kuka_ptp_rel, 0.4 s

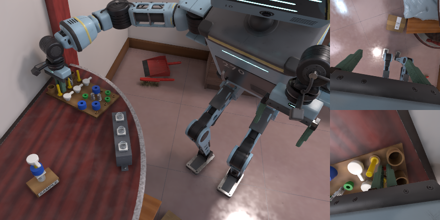R joints 103 70 -75 62 87 -77 -15, 521 -629 23, 0 0 -100, 12 -99 0, 9. L joints 151 53 -83 131 116 -99 81, 380 206 297, 0 0 -100, 0 -100 0, 110. Torso joints 210. Base. Camera 961 229 805, -59 -40 -70, -63 77 9

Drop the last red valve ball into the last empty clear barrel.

R: PTP_REL {A1 5.35, A2 2.84, A3 3.21, A4 5.36, A5 -1.67, A6 -8.74, A7 2.50}
R: GRIP(8.8)
